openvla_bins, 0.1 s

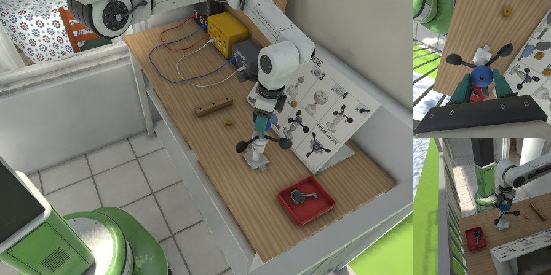R 171 -46 882, 0 63 77, 42 -70 58, 48. Base. Camera 842, 0 -64 -77

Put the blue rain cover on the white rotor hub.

128 128 128 128 127 128 104 128 128 128
